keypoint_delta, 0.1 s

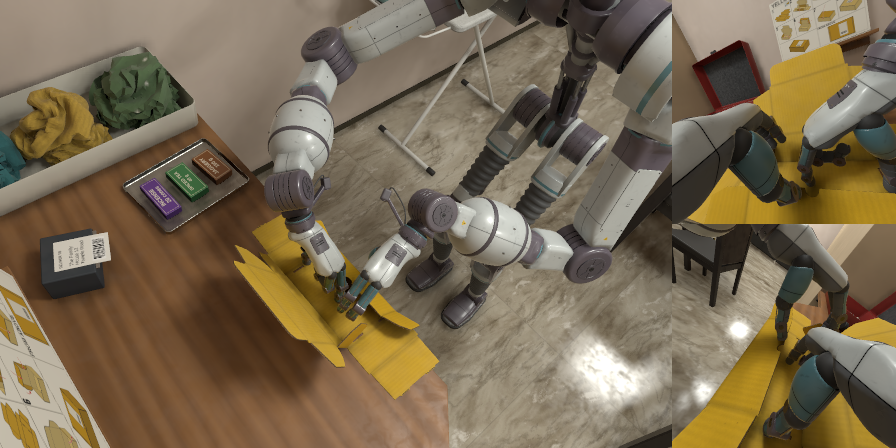R 73 1094 606, -1 100 0, 61 0 -79, 68, tips 22 -3 153, 23 119 154, 8 54 93. L 141 1039 539, -40 90 -18, 38 35 86, 76, tips 22 -11 154, 30 -108 154, 6 -108 154. Base. Camera 1895, 8 82 57, 100 -10 0

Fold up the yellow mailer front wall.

R502511498503497497485503522t499501500i502491501m500500500 L522498518483495486500491491t497500500i500500500m500500500
